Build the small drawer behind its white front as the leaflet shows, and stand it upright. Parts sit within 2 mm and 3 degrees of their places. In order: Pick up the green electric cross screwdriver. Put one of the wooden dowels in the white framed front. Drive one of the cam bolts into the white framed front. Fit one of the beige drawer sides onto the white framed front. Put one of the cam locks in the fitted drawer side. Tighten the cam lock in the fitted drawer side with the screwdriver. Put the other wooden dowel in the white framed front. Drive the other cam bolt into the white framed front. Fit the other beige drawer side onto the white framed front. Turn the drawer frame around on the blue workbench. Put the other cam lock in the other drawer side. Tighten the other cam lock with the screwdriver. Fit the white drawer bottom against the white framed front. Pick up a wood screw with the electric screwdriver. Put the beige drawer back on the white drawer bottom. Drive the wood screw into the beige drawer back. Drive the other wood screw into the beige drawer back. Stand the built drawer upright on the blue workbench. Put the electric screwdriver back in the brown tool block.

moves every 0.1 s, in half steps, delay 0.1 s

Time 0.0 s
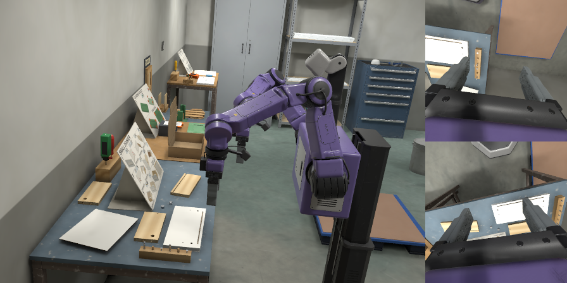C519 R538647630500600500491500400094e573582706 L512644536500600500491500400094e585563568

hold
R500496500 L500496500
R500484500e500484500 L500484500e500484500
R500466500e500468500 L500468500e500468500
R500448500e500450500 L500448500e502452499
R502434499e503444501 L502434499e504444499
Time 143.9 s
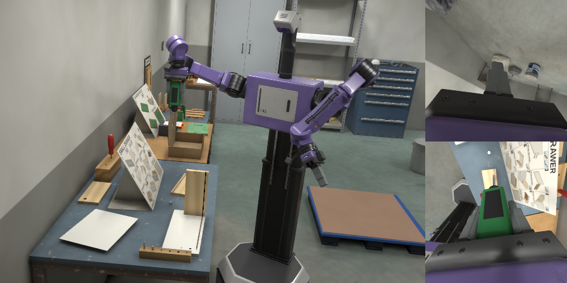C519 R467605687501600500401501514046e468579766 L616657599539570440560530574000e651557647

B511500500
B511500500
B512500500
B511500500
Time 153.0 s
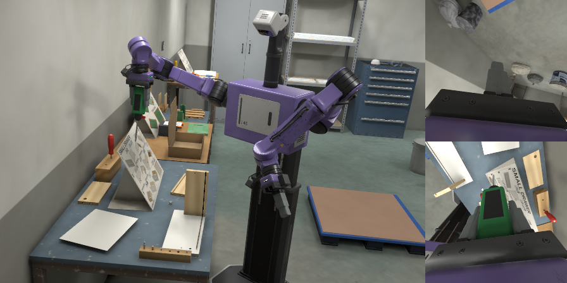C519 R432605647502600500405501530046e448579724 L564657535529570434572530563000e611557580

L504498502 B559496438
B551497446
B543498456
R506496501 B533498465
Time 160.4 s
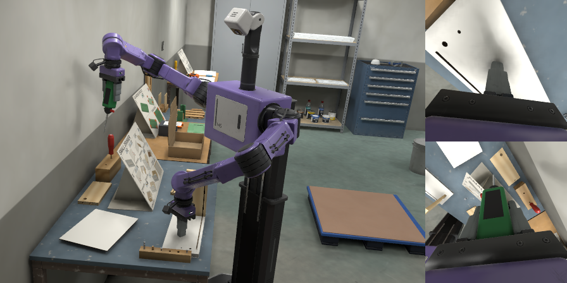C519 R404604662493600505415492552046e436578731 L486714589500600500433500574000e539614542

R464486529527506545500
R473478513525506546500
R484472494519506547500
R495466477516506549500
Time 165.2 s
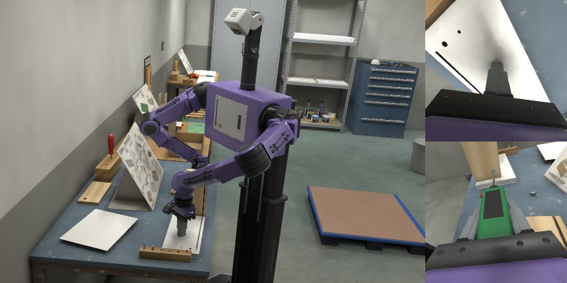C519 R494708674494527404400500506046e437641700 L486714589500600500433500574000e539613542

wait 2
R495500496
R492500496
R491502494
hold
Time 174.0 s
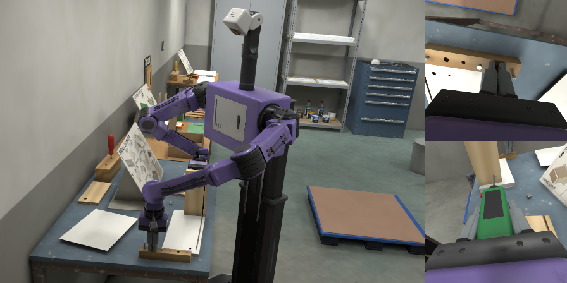C519 R495701680494527404400500506046e435637707 L464710559500600500400500505006e537616544

hold
hold
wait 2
L502478499
L503456501500498500500
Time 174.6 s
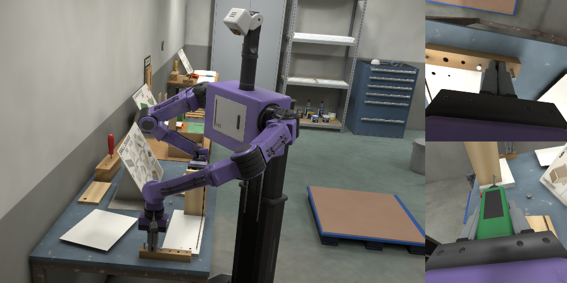C519 R495701680494527404400500506046e435637707 L463710559500600500400500505006e537616544

R500498500 L508440502500488500500
L516440506499476498500
L526452507501464497500
L530462509502456499500e530490483
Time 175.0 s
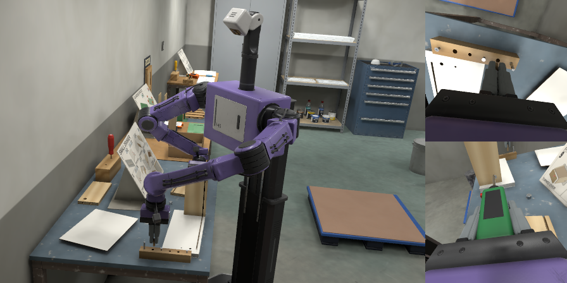C519 R495701680494527404400500506046e435637707 L465701559499600500400499498006e539611542

L533470510502452499500
L533474510500450500500
L534476511500450500500
L535478510500450500500
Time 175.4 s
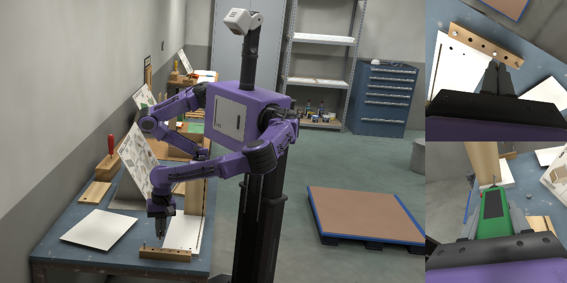C519 R495700680494527404400500506046e435636707 L470696560500600500404500472006e544609539

L535482510500450500500
L535486510501450497500
L535490510501450497500
L537494512502450499500
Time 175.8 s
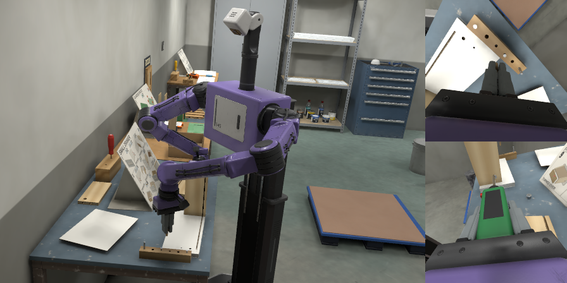C519 R495700680494527404400500506046e435636707 L476693562500600500416500446006e550608537

L538496514500450500500
L538500511500450500500
L538502511500452500500
L537506509500452500500
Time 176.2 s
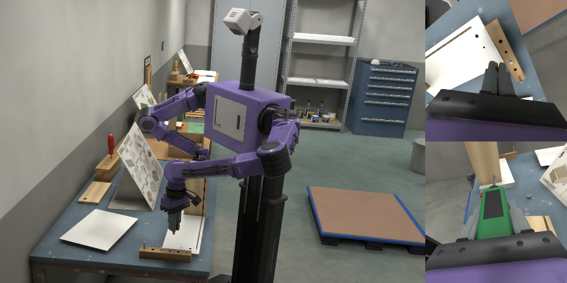C519 R495700680494527404400500506046e435636707 L482692564500600500434500425006e555609535

L535508510500452500500
L537512512502450499500
L537516512502450499500
L535520510502450499500
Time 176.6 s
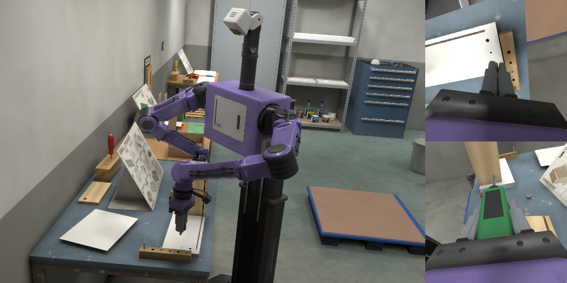C519 R495700680494527404400500506046e435636707 L487694566500600500457500410006e560610534

L534522511499452498500e535550503
L532524512500454500500e555596514
L528536510500458500500e560622525
L525550505500466500500e556620535
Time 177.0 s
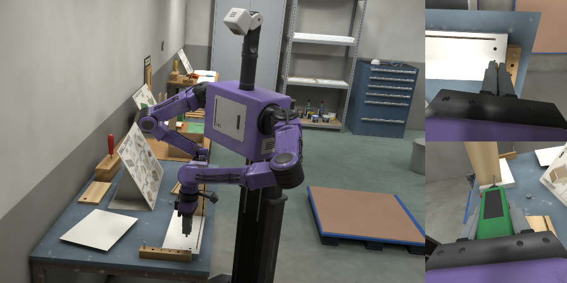C519 R495701680494527404400500506046e435636707 L493697568500600501483501401006e565617535

L517544501499478498500e536584529
L509528499
L502510499498496501500
hold
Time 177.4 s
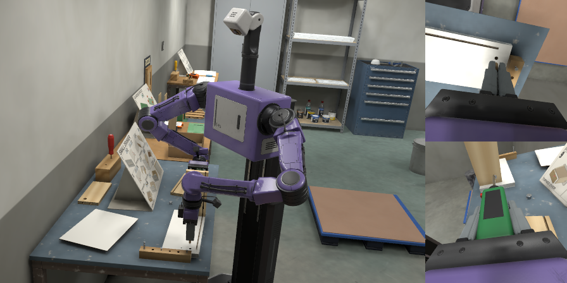C519 R495700680494527404400500506046e435636707 L495703568501600501495501400006e572633539

hold
hold
L503510501
L503520501
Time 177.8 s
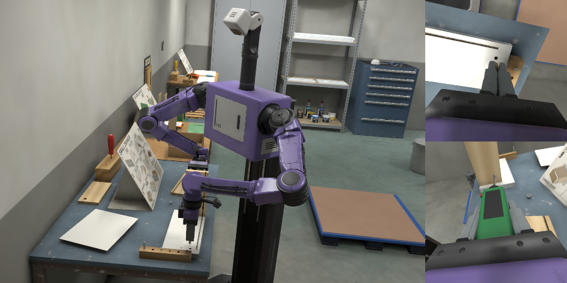C519 R495700680494527404400500506046e435636707 L495704568500600500496500400006e573633539

L506528501
L504528499e504518509
L504520499
L501512502498500501500
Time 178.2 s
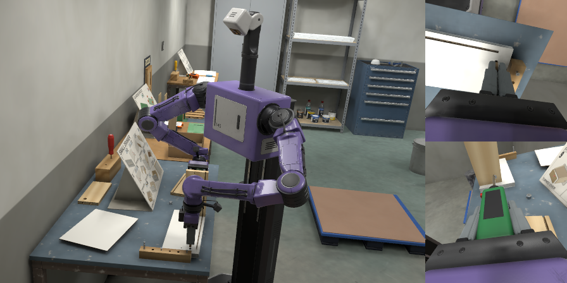C519 R495700680494527404400500506046e435636707 L496708568500600500496500400006e573635540

L501504502
hold
hold
hold
hold
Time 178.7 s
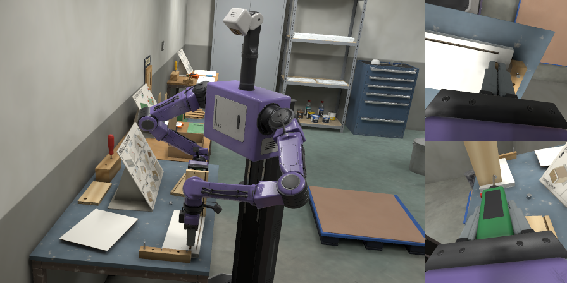C519 R495701680494527404400500506046e435636707 L496709568500600500496500400006e574636541

L497500499
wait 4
L502502499
L502506499
L502508499
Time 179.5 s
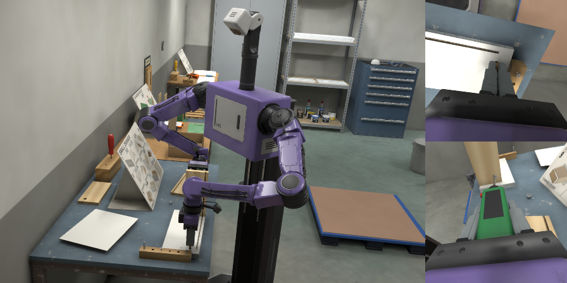C519 R495700680494527404400500506046e435636707 L496709568500600500496500400006e573636541

L500508500
L501508502
L500508500
L500512500
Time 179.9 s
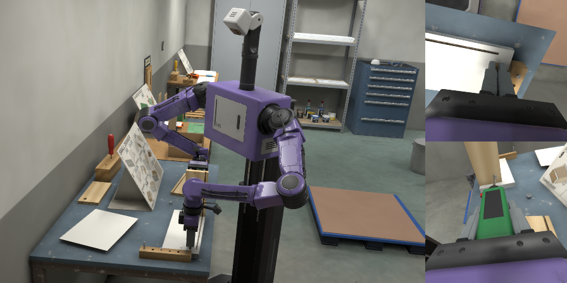C519 R495700680494527404400500506046e435636707 L496710568500600500496500400006e573636541

L500512500
L500514500
L500514500
L503516501
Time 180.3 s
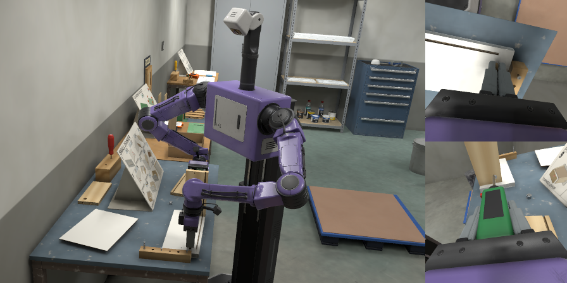C519 R495700680494527404400500506046e435636707 L496710568500600500496500400006e573637541

L503516501
L503516501
hold
hold
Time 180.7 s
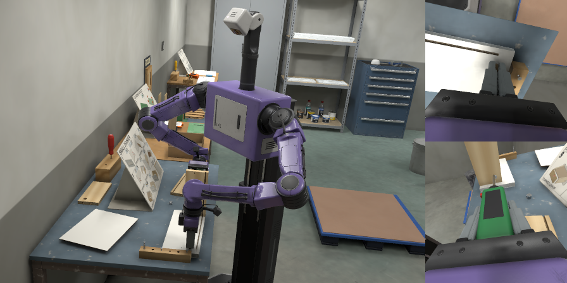C519 R495701680494527404400500506046e435636707 L496711568499600499496499400006e573637541

R473492465507508488500 L500506500
R451486436512516478500 L500500500
R450484435512516478500e474442443 L500498500
Re478450514
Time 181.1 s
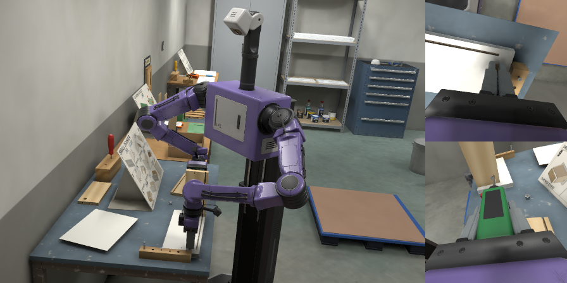C519 R492700677492530405401504509046e434634701 L496711568499600499496499400006e573637541

Re484462585
Re492468615
Re501468626
Re512468631
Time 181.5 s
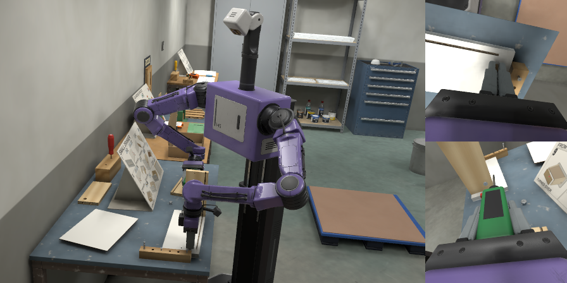C519 R488699671490534406402510514046e431627707 L496711568500600500496500400006e573637541

Re521466630
Re533468631
R501500502e545472626
R501500502e554474622
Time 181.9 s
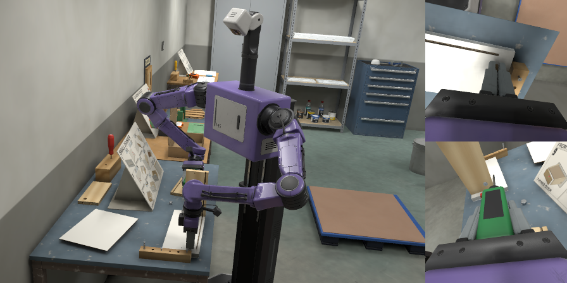C519 R488699671490534406402510514046e433622727 L496711568500600500496500400006e573637541

Re561474615
Re564478601
Re561480586
R497498499502500499500e554482568 L502498499500500500516
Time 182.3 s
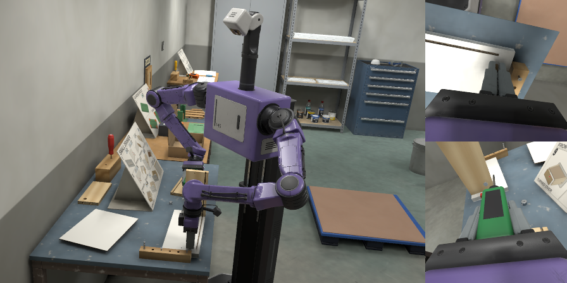C519 R488699671490533406402510514046e442618746 L496711568500600500496500400006e573637541

R475494473506508491500e541478552
R449488440513516480500e524478530
R429482413518524469500
R420476400522526464500 L500498500
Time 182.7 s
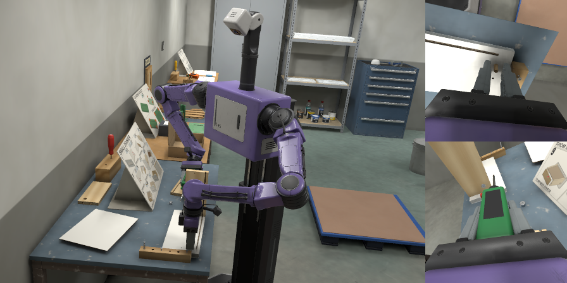C519 R485698668488537408403514518046e449615755 L496711568500600500496500400022e573637541

R420474397521528462500 L500476500
R422474396521526462500 L500448500
R423474397521526462500 L500446500
R423474397521526462500
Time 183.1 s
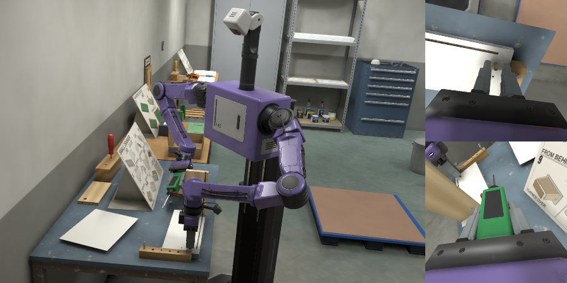C519 R472695651484550415411530535046e446613752 L496708568500600500496500400022e573636541

R424474399522528464500
R424474399522528464500
R428472401524528463500
R433466405524528463500
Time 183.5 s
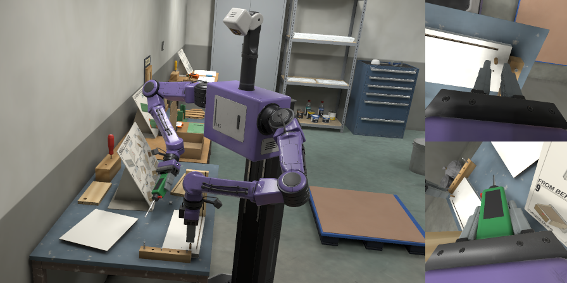C519 R459691634484564424425542551046e436610738 L496704568500600500496500400022e574634540

R443456413522530464500
R454448423522530464500
R465436432522530464500
R477428439522530464500e499414426
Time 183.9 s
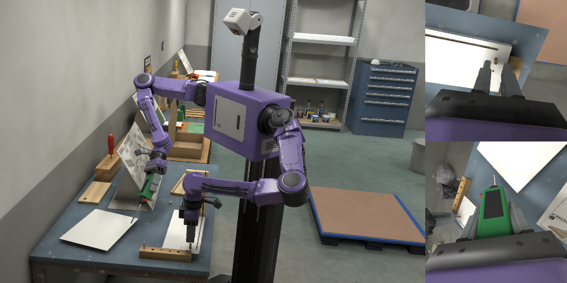C519 R449686620487576436444548568046e429598720 L496704568500600500496500400022e574634540

R485420445522530464500e509414437
R491416451522530464500e513426446
R495412453520530465500
R498410453520530465500
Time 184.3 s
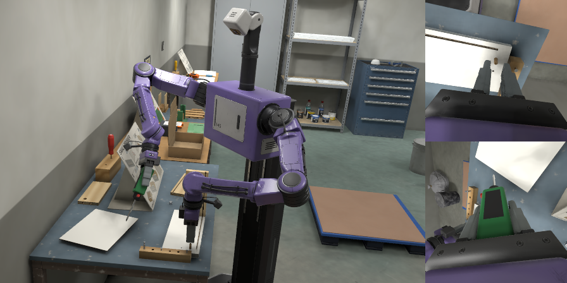C519 R446674610494585448466547581046e429584708 L496704568500600500496500400022e574634540

R501414451520530465500
R502418448522532464500
R507428441521532467500
R511438433522534469500
